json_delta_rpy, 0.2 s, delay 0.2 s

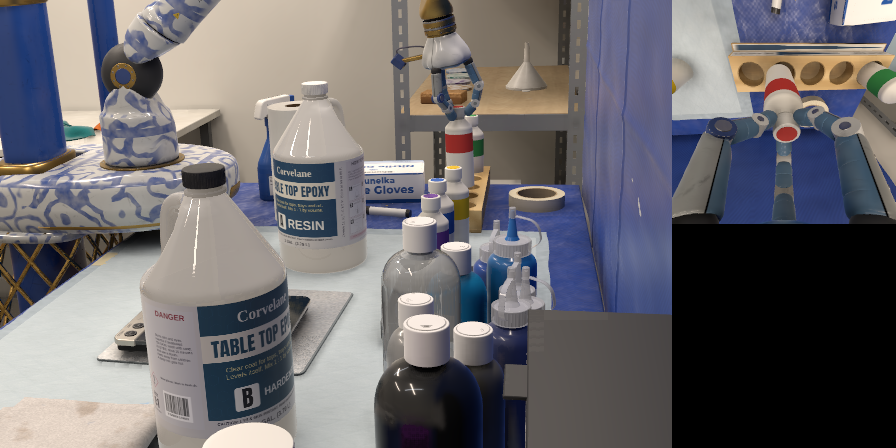R 649 138 213, 18 8 -98, 49 86 16, 22, tips 0 -17 146, 18 10 146, -17 10 146. Base. Camera 755 -1519 503, -20 94 -29, 98 19 -5

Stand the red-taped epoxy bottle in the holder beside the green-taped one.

{"arm": {"position": {"x": 4.6, "y": 43.9, "z": -0.6}, "grip": 0.05}}
